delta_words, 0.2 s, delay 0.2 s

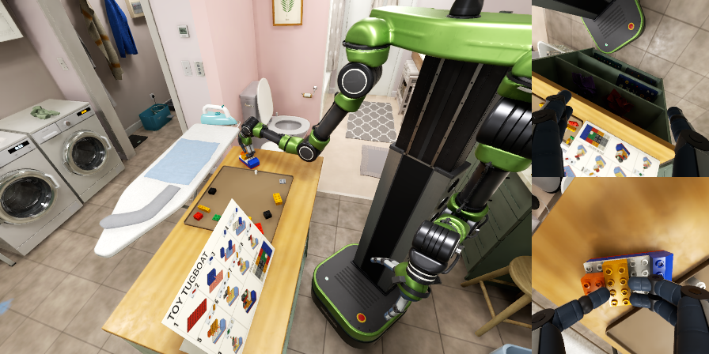R -162 825 1183, -3 100 2, 59 3 -81, 22, tips 0 -21 128, 12 17 129, -12 18 130. L 298 716 326, -24 92 31, -6 31 -95, 126, tips 0 75 145, 12 -74 147, -12 -74 147. Base. Camera 880, -4 65 76, 100 6 0

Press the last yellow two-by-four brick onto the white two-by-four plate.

R right 28 up 11 near 58 cw 4 open 27t500487503i500514502m500514501 L right 1 tipaway 0 B500500500
